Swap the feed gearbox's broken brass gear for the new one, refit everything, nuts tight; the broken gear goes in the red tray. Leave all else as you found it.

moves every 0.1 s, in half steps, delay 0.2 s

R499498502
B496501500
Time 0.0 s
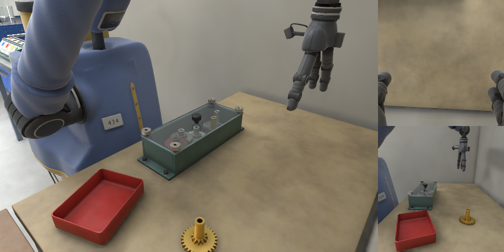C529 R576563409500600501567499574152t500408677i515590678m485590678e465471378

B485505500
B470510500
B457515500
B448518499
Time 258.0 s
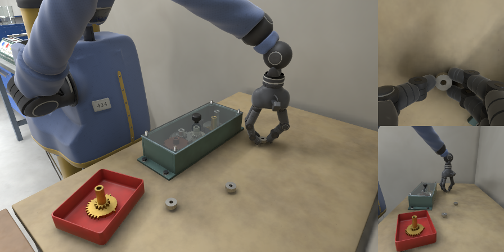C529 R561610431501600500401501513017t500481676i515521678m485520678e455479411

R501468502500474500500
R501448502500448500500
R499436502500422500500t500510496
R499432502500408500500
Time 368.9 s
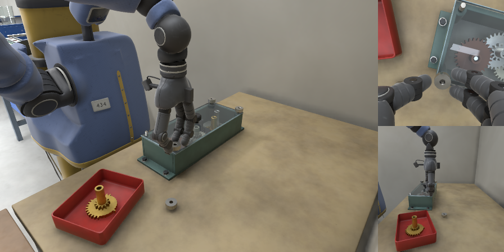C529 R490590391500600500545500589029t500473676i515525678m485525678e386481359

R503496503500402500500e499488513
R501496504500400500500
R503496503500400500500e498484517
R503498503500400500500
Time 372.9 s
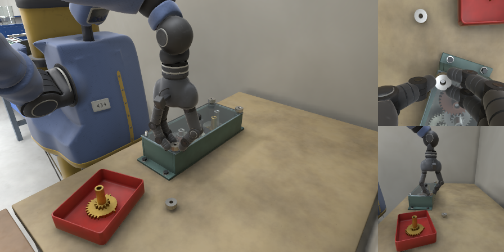C529 R491591391500600501416500554015t500481676i515518678m485519678e387482358

R499498502499600498500e499518482
R499498504500600500500
R499496504500600500500e502518485
R499498504500602500500
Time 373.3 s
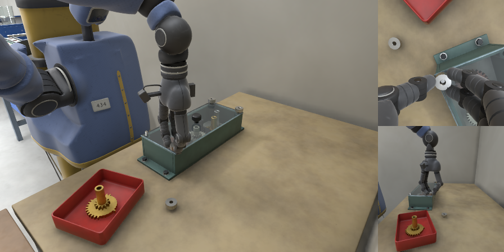C529 R490591391500600500471500596015t500480676i515518678m485518678e387483357

R497498505500598500500e499512488
R499498504500580500500e496488509
R499496504498564501500e493482514
R499496504498556501500
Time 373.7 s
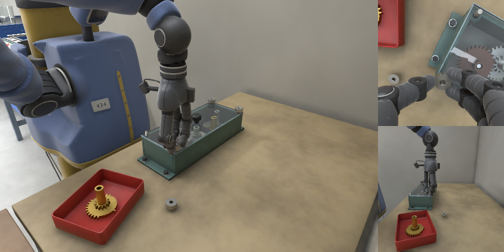C529 R490591391500600501540499592015t500480676i515518678m485518677e387486354

R499498504500554500500
R499498504499554498500e497510490
R499498504499554498500
R500496506500554500500
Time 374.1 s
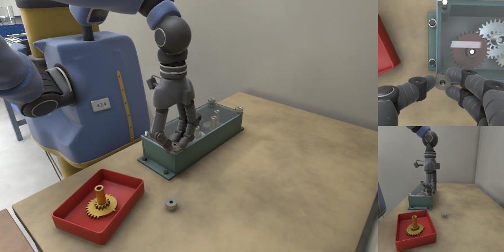C529 R489591391500600500573500568015t500480676i515518678m485518678e387484356

R501498504500554500500
R501498504500554500500e500508494
R501498504500554500500e495494505
R501498504500554500500
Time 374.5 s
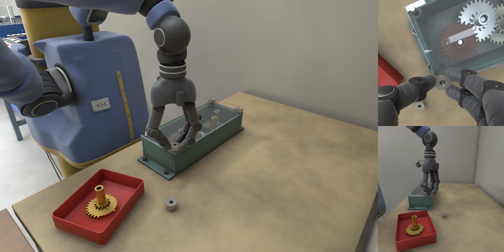C529 R489591392500600500594500535015t500480676i515517678m485518678e387486354

R501498504500550500500
R501498502500538500500e498508492
R501498502499526498500
R501498502500490500500
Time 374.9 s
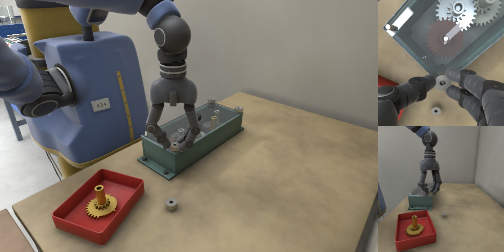C529 R489591392500600500600500499015t500480676i515516678m485519678e387485355

hold
hold
hold
hold
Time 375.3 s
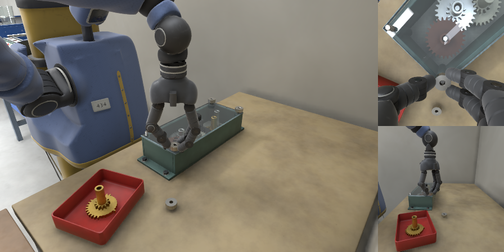C529 R489591392499600500600501502015t500480676i515516678m485519678e387485355

Rt500514494i500490496m500489496
R499496502t500501500i500499500m500499500
Rt500499500i500501500m500501500
Rt500497500i500502500m500502500
Rt500497499i500503499m500503499
Rt500494500i500508500m500506500
R501496504i500509500m500506500
R501492504i500506500m500504500
R501478502i500502500m500501500
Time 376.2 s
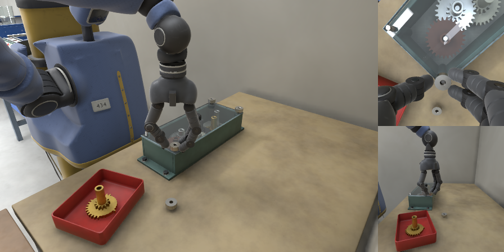C529 R489590392500600501600500501022t500477676i515520678m485523678e387485355

R499464498500496500500e485476521
R500458484500468500500e478468528
R499460465500438500500e477474524
R499474449500422500500e478486512
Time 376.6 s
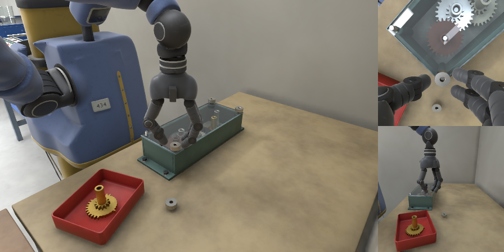C529 R489587392500600501600500502032t500473676i515527678m485527678e386483357

R499488440499420498500e481494505
R498496438498418499500e482496503
R498496438498416499500e486496504
R500498438498416501500e491494504
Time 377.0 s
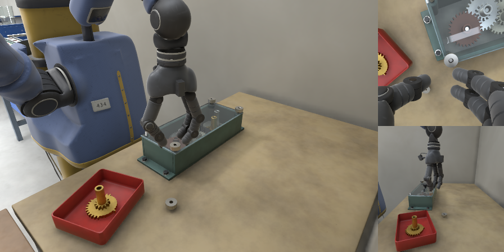C529 R489581382500600501586500550032t500472676i515527678m485527678e381479360

R500506438500416500500e495496503
R499516440500414500500e499498502
R499534455498410501500e503504495
R499552471498406501500e511516485
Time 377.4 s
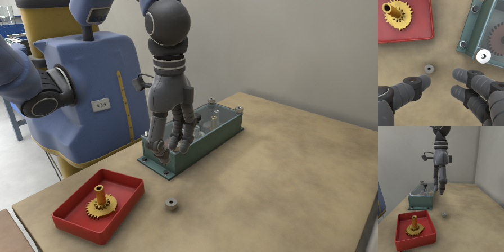C529 R489582370500600501549499587032t500472676i515527678m485527678e379478361

R501566487498406501500e513546453
R499568498500408500500e510558442
R499566502500416500500e509562440
R499552504500430500500e508546459
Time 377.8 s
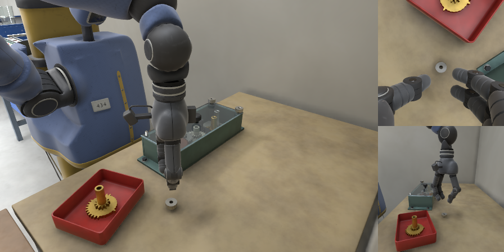C529 R489592360500600501477499597032t500472676i515527678m485527678e380481358

R499528504500458500500
R501506504
hold
hold
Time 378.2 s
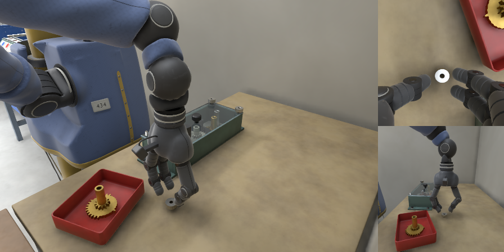C529 R489603360500600501435499576032t500472676i515527678m485527678e382490350

R499498502500500500500
hold
R501508502t500501500i500498500m500498500
R500526500t500505499i500495499m500496499
R498534501t500507500i500492500m500493500
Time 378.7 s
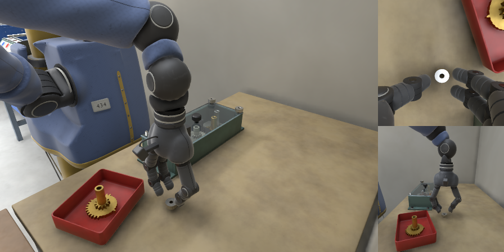C529 R489604360500600501433499574032t500472676i515527678m485527678e382490350

R498524501t500504500i500495500m500495500
R501510502t500503500i500496500m500496500
R501502502t500501500i500495500m500501500
Rt500502499i500498499m500498499
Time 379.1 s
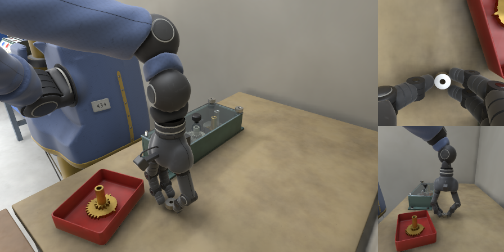C529 R489610360500600501433499575021t500478676i515521678m485521678e384493347

R501500502t500505498i500496498m500495498
Rt500507498i500496498m500493498
Rm500494499
Rt500508498i500495499
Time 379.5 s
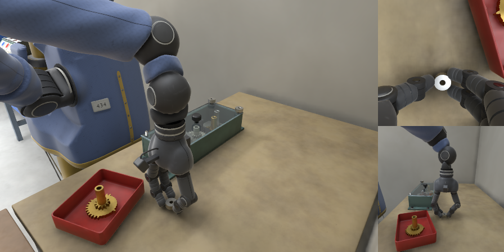C529 R489610360500600501433499575019t500478676i515519678m485521678e384493347

R499500502t500507498
Rt500508497i500494498m500493498
R501490502500492500500t500509496i500493497m500492497
R501470504500480500500
R501446504500458500500t500510496i500492497m500491497e488468526
R499426504500432500500t500510497i500492498e485454539
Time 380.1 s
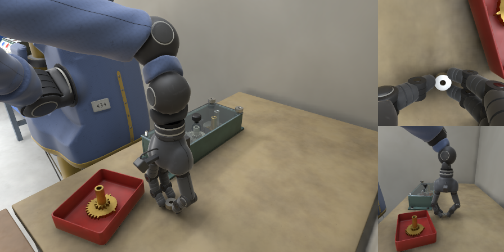C529 R489610360500600501433499574017t500480676i515519678m485520678e383493347

R499416504500416500500e485448545
R500416506500410500500e487450547
R497418511500408500500e486450549
R488432534500406500500e481462540
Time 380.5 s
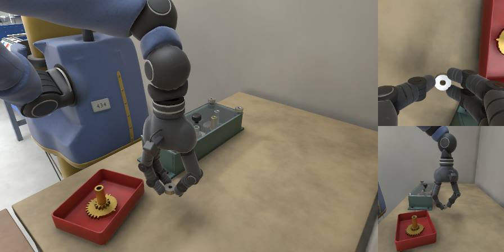C529 R489597360500600501407500537017t500480676i515518678m485520678e381484355

R478446557501404502500e477484516
R472466574501402502500e476496502
R469482580501400502500e477508490
R466494585500398500500e478502495
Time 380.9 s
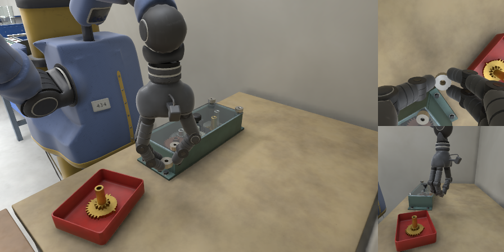C529 R486583367500600500404500470017t500480676i515518678m485520678e376476363

R466498585502398501500e475494507
R465496588502400501500e481500499
R467498587502400501500e487512489
R466498585502398501500
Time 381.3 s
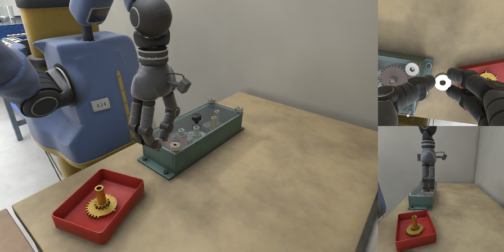C529 R480580383500600499449499414017t500480676i515518678m485520678e371475364

R466500585502398501500
R467502587502400501500e487488514
R471512578502404501500e493490512
R481526553502424501500
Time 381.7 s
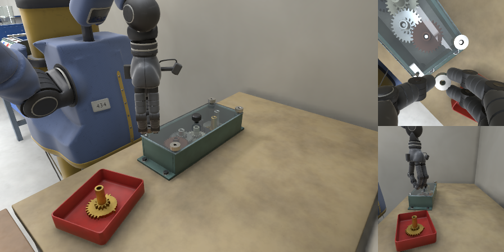C529 R472581401500600499520499402017t500480676i515518678m485520678e368475365

R491534523502450501500
R500524506502474501500
hold
hold
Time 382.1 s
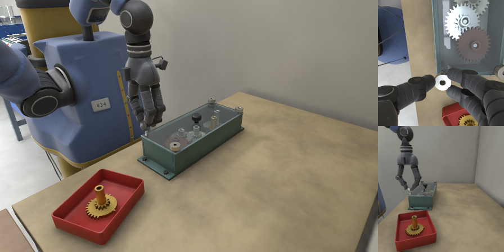C529 R468585412500600499569499427017t500480676i515518678m485520678e369474366

hold
hold
R501500502
R499502502
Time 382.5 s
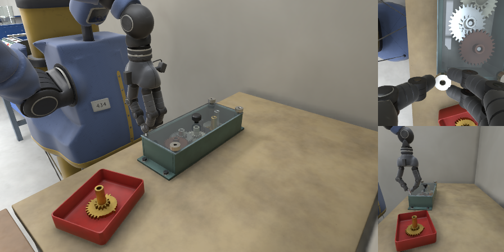C529 R468587412500600500572500430017t500480676i515518678m485520678e369474365

R499506502
R499508502
R501510504
R501510504
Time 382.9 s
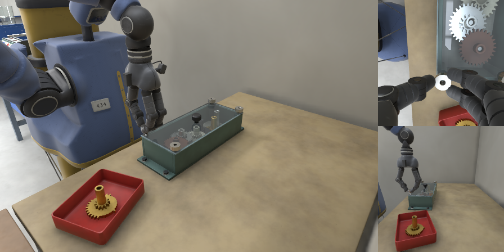C529 R468587412500600500571500430017t500480676i515518678m485520678e370474365

R501510502t500507498i500495499m500495499
R499508502
R499498502t500509497i500494498m500493498
R501496502
